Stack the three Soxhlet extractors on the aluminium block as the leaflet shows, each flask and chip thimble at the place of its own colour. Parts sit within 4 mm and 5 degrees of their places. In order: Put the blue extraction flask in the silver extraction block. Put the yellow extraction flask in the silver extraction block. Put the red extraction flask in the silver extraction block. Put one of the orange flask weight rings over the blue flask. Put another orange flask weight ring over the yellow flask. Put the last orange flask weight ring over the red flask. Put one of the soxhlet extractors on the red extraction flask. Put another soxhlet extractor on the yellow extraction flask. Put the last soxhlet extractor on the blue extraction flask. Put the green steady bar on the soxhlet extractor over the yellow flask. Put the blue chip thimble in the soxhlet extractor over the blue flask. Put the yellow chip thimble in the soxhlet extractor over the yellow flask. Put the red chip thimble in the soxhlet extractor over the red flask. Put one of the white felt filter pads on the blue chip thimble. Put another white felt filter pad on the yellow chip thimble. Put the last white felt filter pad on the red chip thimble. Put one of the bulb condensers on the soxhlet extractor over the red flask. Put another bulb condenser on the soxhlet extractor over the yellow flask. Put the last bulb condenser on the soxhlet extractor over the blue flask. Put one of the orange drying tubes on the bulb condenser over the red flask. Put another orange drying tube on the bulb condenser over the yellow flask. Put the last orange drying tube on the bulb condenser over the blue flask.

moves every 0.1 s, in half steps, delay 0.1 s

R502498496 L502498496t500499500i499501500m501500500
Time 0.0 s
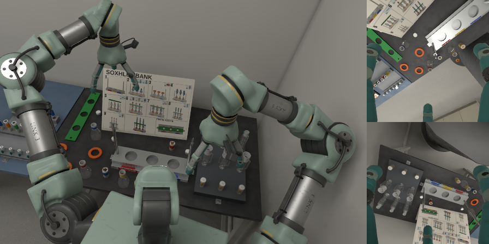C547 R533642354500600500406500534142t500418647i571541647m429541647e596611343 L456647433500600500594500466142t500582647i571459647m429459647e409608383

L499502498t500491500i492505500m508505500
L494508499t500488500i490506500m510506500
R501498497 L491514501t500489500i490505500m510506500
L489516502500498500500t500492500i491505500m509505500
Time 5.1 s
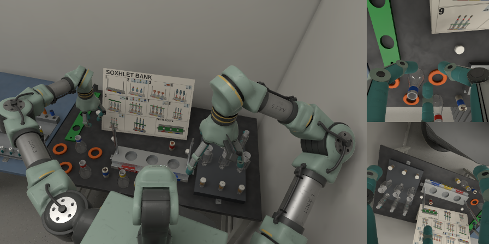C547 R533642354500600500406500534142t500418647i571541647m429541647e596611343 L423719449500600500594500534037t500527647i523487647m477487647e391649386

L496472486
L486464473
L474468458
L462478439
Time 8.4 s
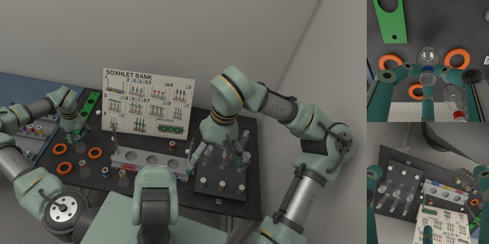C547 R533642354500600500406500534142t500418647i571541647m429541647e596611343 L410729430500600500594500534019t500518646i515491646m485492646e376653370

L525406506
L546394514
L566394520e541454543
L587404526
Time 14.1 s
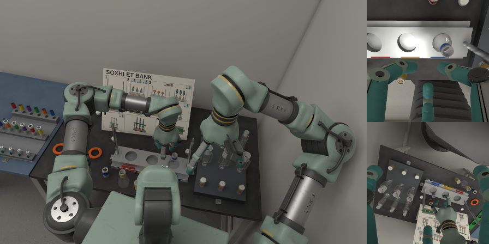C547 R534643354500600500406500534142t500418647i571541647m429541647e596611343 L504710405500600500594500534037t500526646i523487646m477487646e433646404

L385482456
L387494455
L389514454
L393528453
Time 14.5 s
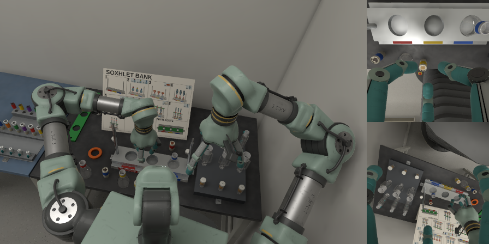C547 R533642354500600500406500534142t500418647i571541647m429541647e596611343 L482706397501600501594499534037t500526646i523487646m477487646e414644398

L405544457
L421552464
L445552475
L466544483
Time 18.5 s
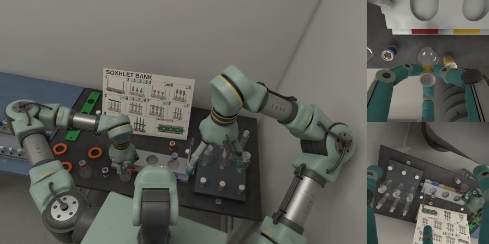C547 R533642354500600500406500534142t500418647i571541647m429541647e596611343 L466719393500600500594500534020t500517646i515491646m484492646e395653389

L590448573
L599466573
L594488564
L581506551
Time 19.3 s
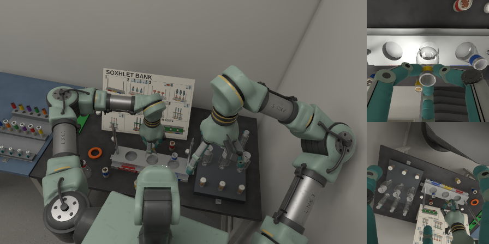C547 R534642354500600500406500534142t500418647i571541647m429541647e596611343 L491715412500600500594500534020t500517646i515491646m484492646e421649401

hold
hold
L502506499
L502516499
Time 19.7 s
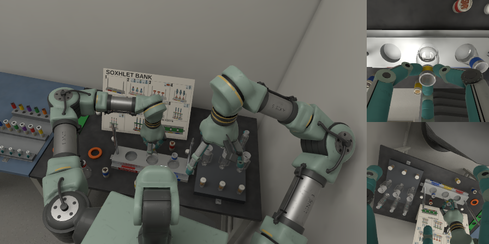C547 R533642354500600500406500534142t500418647i571541647m429541647e596611343 L491716412500600500594500534020t500517646i516491646m485491646e422650401

L502524499
L502528499m508505496
L501530497
L501530497
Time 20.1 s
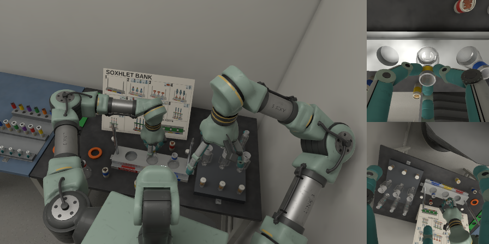C547 R533642354500600500406500534142t500418647i571541647m429541647e596611343 L491721413500600500594500534020t500517646i516491646m485491646e422653402

L501520497
L501510497
hold
hold
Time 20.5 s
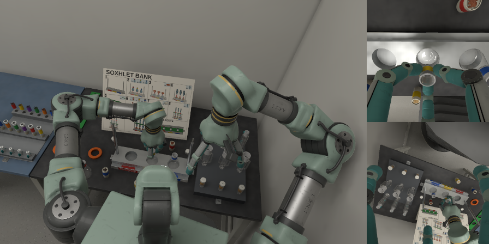C547 R533642354500600500406500534142t500418647i571541647m429541647e596611343 L491725413500600500594500534020t500517646i516491646m484492646e422655402

L501496497t500495498i493504497m507503497
Lt500498499i498501499m502501499
Lt500501500i501500500m499500500
L501494497t500502500i502499500m498499500
L501480497t500503500i503499500m497498500
L501464497t500504500i504498500m497498500
L498454497t500506500i504497500m496497500
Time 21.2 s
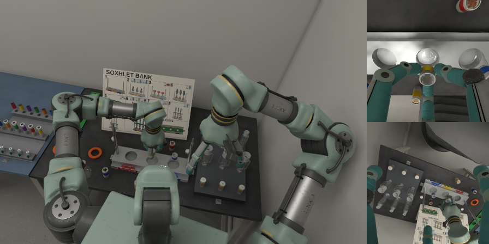C547 R533642354500600500406500534142t500418647i571541647m429541647e596611343 L491724413500600500594500534025t500520646i518490646m482490646e422655402

L491452494i503498500
L474452485i502498500m497498500
L452452476m498499501
L426452464
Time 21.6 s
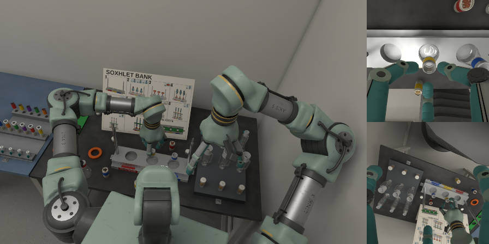C547 R534642354500600500406500534142t500418647i571541647m429541647e596611343 L490716412500600500594500534035t500526646i522487646m478488646e420650401

L404454456
L391458453
L383466452t500501501
L379474457
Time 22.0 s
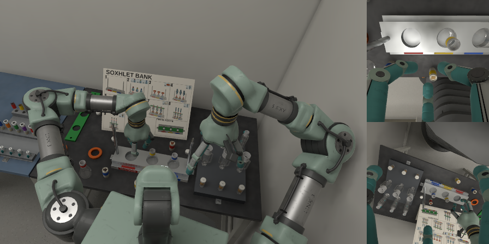C547 R533642354500600500406500534142t500418647i571541647m429541647e596611343 L475708406500600501594499534036t500526646i522487646m477487647e405646394

L378480463
L374492472
L374502479
L375518488
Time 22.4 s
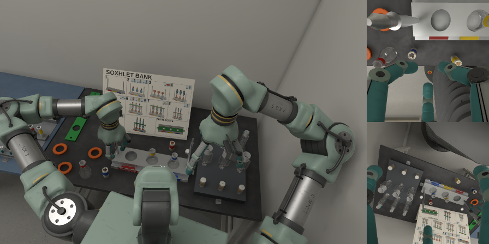C547 R533642354500600500406500534142t500418647i571541647m429541647e596611343 L453705399501600500594499534037t500527647i522487646m477487647e385646380

L379532495
L390546500
L405554502
L433552502
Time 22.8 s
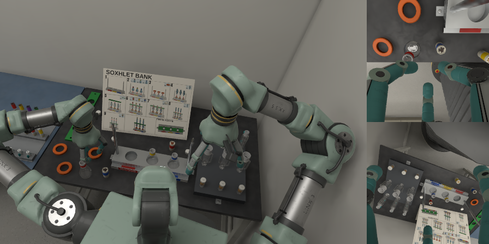C547 R533642354500600500406500534142t500418647i571541647m429541647e596611343 L431710398501600500594499534037t500527647i522487646m477487647e370651363

L458546500
L481528500
hold
hold
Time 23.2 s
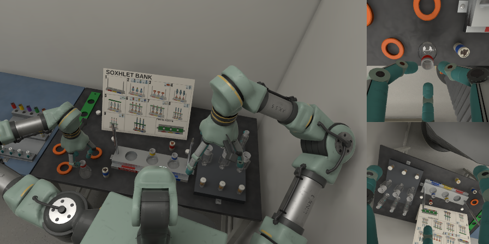C547 R533642354500600500406500534142t500418647i571541647m429541647e597611343 L422719399500600500594500534037t500527647i522487646m477487647e366654356

hold
L502508496
L502518496
L502534496
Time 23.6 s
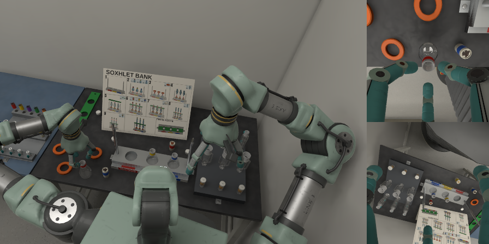C547 R533642354500600500406500534142t500418647i571541647m429541647e596611343 L422720399500600500594500534037t500527647i522487646m477487647e366654356

L502540499
L501540497
L501532497
L501518497
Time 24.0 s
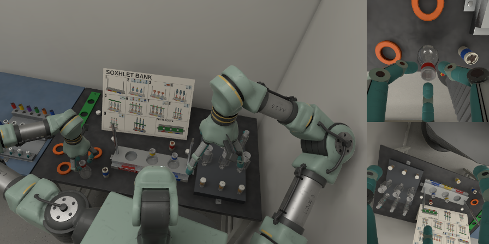C547 R533642354500600500406500534142t500418647i571541647m429541647e596611343 L422727399500600500594500534037t500527647i522487646m477487647e367655357

hold
hold
Lt500495500i497502501m504502500
Lt500487500i491506501m511506500
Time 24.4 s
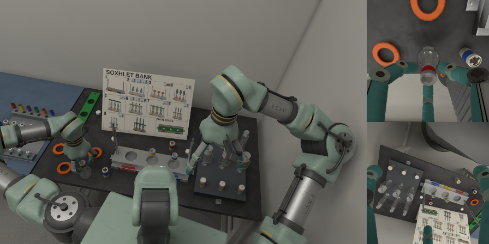C547 R533642354500600500406500534142t500418647i571541647m429541647e596611343 L422729399500600500594500534037t500527647i522487646m477487647e367655357

Lt500487500i490506500m511506500
Lt500497499i496502499m504502499
Lt500495497i493504496m507504496
Lt500492495i489507493m511507493
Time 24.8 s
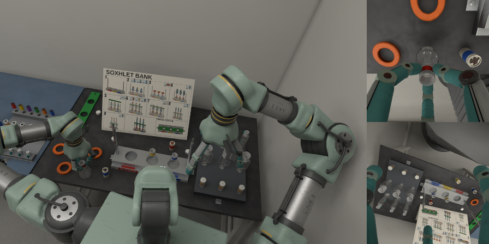C547 R533642354500600500406500534142t500418647i571541647m429541647e596611343 L422729399500600500594500534021t500518647i517490647m484491647e367655357

Lt500491496
Li490506495
Lm511505495
hold
hold
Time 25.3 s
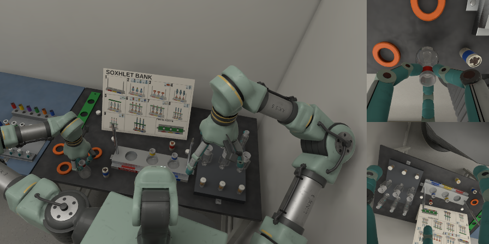C547 R533642354500600500406500534142t500418647i571541647m429541647e596611343 L422729399500600500594500534019t500517646i515491646m485492646e367655357

L502480496
L507462496
L522438494
L539422490
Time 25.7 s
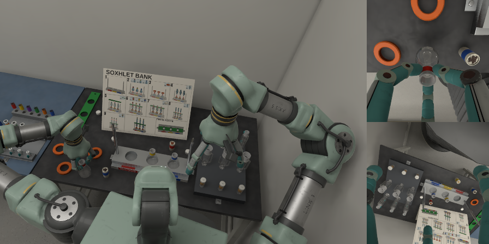C547 R533642354500600500406500534142t500418647i571541647m429541647e596611343 L422727399500600500594500534019t500517646i516491646m485492646e367655357

Re500498500 L563414492e527474547
L581416494e543466565
L599428500
L610442503
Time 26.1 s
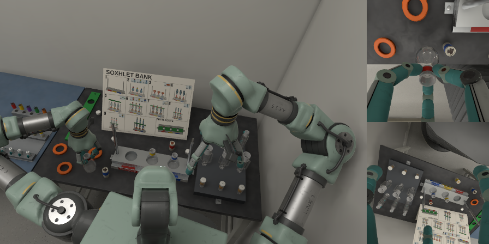C547 R533642354500600500406500534142t500418647i571541647m429541647e597611343 L431713398500600500594500534019t500517646i516491646m485492646e370651363

L617458510
L620468515
L621480521
L618488528500500500500
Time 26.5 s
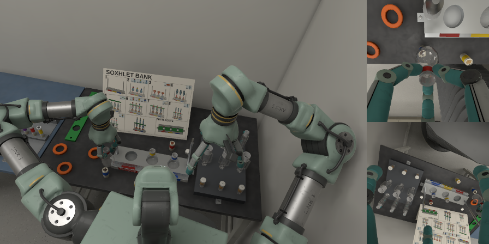C547 R533643354500600500406500534142t500418647i571541647m429541647e596611343 L451705400500600500594500534019t500517646i516491646m485492646e384645379

L602498531
L580506535
L549516538
L525524541
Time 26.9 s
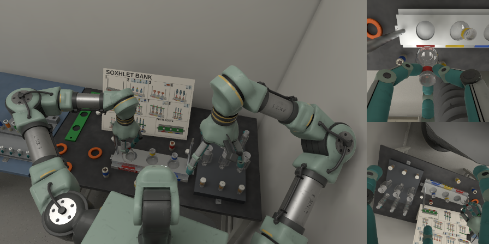C547 R534643354500600500406500534142t500418647i571541647m429541647e596611343 L469705405499600500594501534019t500517646i516491646m485492646e400644392

L499534543
L481542545
L474544537
L476538526
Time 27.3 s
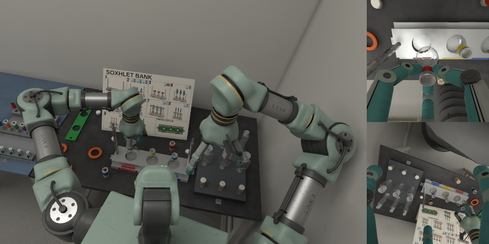C547 R533642354500600500406500534142t500418647i571541647m429541647e596610343 L471711413500600500594500533019t500517646i516491646m485492646e404647394

L484524512
Li491506495m510506494
hold
hold
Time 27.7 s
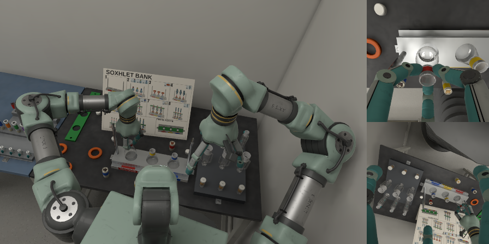C547 R533642354500600500406500534142t500418647i571541647m429541647e596611343 L467716417500600500594500534019t500517646i516491646m485492646e402649393

L505506497
L506516499
L505524497
L503528498
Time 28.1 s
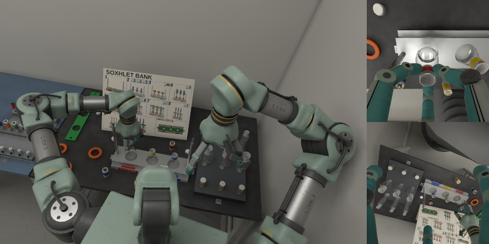C547 R533642354500600500406500534142t500418647i571541647m429541647e596611343 L468718417500600500594500533019t500517646i516491646m485492646e402650393

L502530496
L501530497
L500524496
Li490505496m508504497
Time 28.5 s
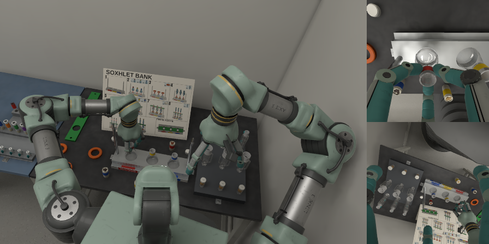C547 R533642354500600500406500534142t500418647i571541647m429541647e596611343 L469722417500600501594500533019t500518647i516492646m486493645e403653394

Lm506503499
hold
hold
L496502490
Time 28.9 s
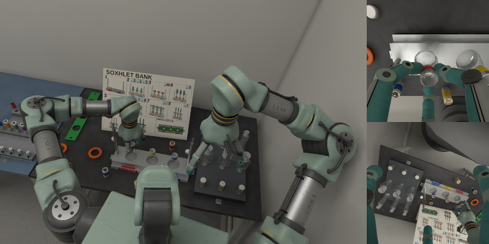C547 R534643354500600500406500534142t500418647i571541647m429541647e596611343 L469723418500600501594499533019t500519647i517493646m487494644e403653394

L496494490
L497486492t500489495i489503496m505503498
L499482494
L500480496
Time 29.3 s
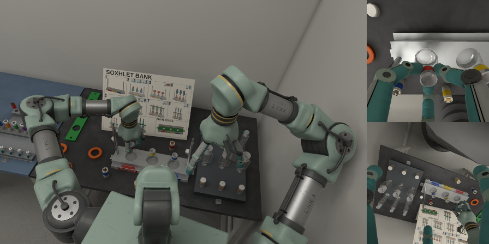C547 R533643354500600500406500534142t500418647i571541647m429541647e596611343 L469722417500600500594500533019t500518647i517492646m486493646e403653394

L501480497t500493497i494505498m505504498
hold
Li495506497
Lm506504497
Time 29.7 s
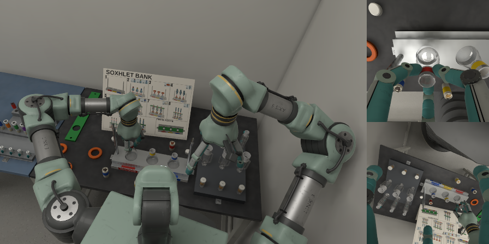C547 R533642354500600500406500534142t500418647i571541647m429541647e596610343 L468720417500600500594500534019t500517646i516490646m484492646e403651394

hold
hold
L499496498
hold
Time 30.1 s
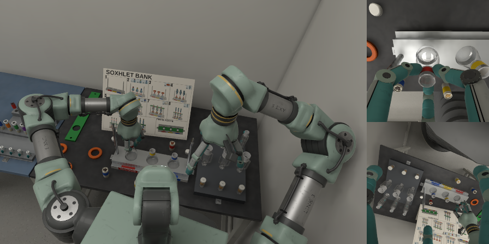C547 R533642354500600500406500534142t500418647i571541647m429541647e596611343 L468720417500600500594500534019t500517646i516491646m485492646e403651394

L496500498
L496502498
hold
hold
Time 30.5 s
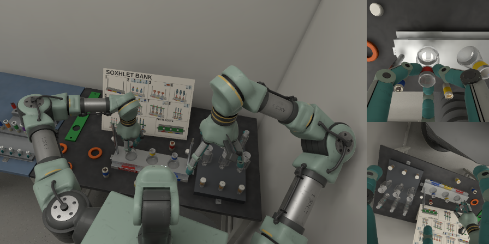C547 R533642354500600500406500534142t500418647i571541647m429541647e596611343 L468720417500600500594500534019t500517646i516491646m485492646e402652393

hold
L502500499i494506497m506503497
L502504499
L503508498
L502510496
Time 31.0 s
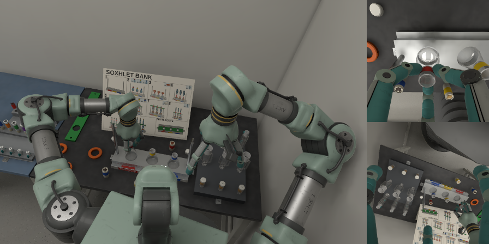C547 R533642354500600500406500534142t500418647i571541647m429541647e596611343 L468721417500600500594500534019t500517646i517491646m485492646e402652393

L501512497
L501514497
L501514497
L501512497
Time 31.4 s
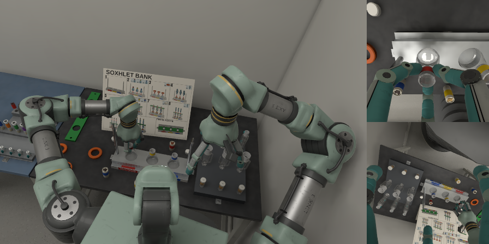C547 R533642354500600500406500534142t500418647i571541647m429541647e596611343 L468723417500600500594500534019t500517646i517491647m485492646e403653393

L501506497
L501502497
L501500497
hold
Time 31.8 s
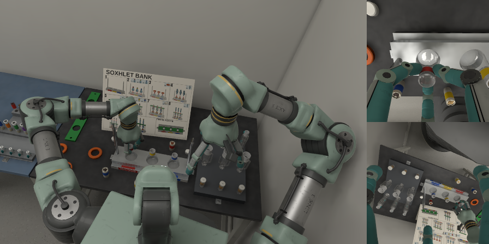C547 R533642354500600500406500534142t500418647i571541647m429541647e596611343 L468725417500600500594500534019t500517646i517491647m485492646e403654393

hold
L501498497t500496499i496503499m503502499
Lt500501500i500500501m501500500
Lt500502500i501499500m499499500
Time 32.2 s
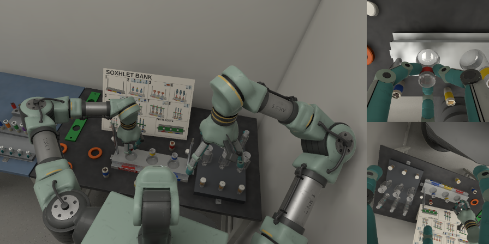C547 R533642354500600500406500534142t500418647i571541647m429541647e596611343 L468725417500600500594500534020t500517646i517491647m485491646e403654393

L501494497t500503500i502499500m498499500
L501480497t500503500i503498500m497498500
L502460499t500499500i500500499m500500499
L504442500t500507500i507496500m493496500
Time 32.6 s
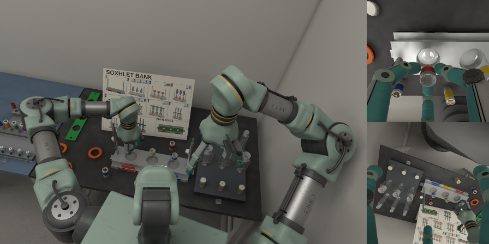C547 R533643355500600500406500534142t500418647i571541647m429541647e596611343 L468724417500600500594500534026t500521647i519489647m482490647e403654393

L509428499t500516500i513492500m486492500
L519414500t500524500i520488500m480488500
L525400503i515491500
L517396508m490494500
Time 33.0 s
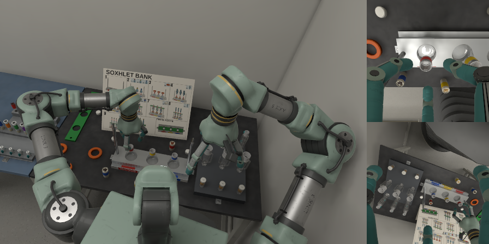C547 R533642354500600500406500534142t500418647i571541647m429541647e596611343 L469711418500600500594500533061t500539647i533481647m468481647e403648394

L499400510
L471410513
L444416516
L416426517
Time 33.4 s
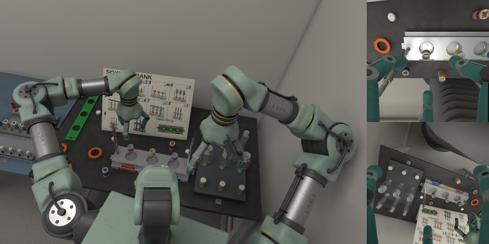C547 R534643354500600500406500534142t500418647i571541647m429541647e596611343 L468695420500600500594500533074t500545647i539478647m461478647e404639393

L395438516
L380456511
L371476505
L370500496
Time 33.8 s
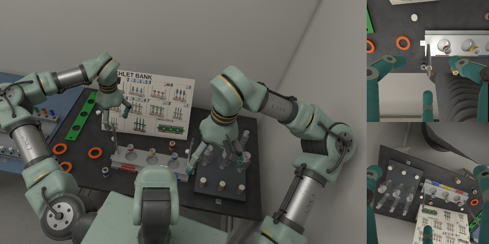C547 R533642354500600500406500534142t500418647i571541647m429541647e596611343 L453685423500600500594500534074t500545647i539478647m461477647e393634385

L374520486
L382544477
L391562469
L401578462
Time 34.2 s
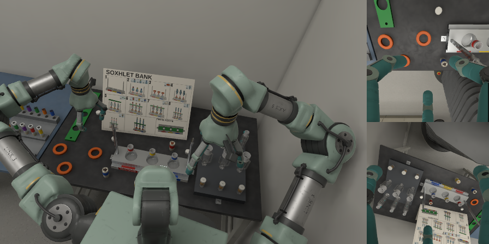C547 R533642354500600500406500534142t500418647i571541647m429541647e596611343 L427690421500600500594500534074t500545647i539478647m461477647e379639373

L411588459
L420596455
L429602454
L436608453
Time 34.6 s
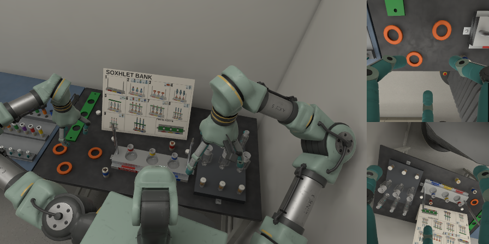C547 R533642354500600500406500534142t500418647i571541647m429541647e597611343 L412706414500600500594500533074t500545647i539478647m461477647e369649361

L443608453
L450608458
L460602461
L473584472
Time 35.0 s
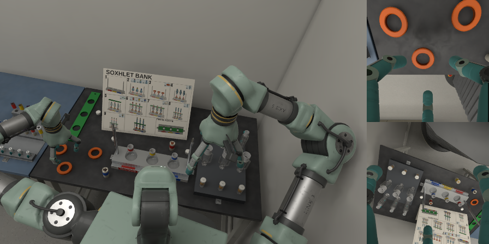C547 R533642354500600500406500534142t500418647i571541647m429541647e597611343 L402725407500600500594500533074t500545647i539478647m461477647e363655350

L484562482
L494534490
L497514495
hold
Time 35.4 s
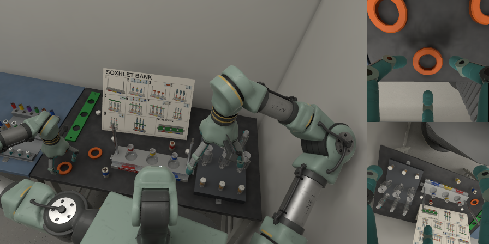C547 R533643354500600500406500534142t500418647i571541647m429541647e597611342 L399736404500600500594500533074t500545647i539478647m461477647e362656347

hold
L501496497
L501498497
L501506497
L501518497
L502532499
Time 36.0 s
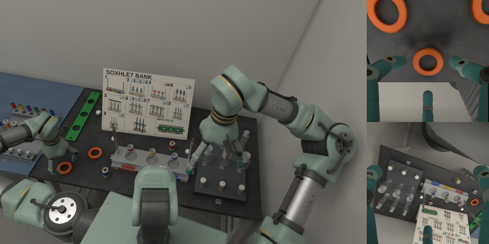C547 R533642354500600500406500534142t500418647i571541647m429541647e597611343 L398737404500600500594500534074t500545647i539478647m461477647e362656347

L502540499
L502538499
L501530497
L501518497
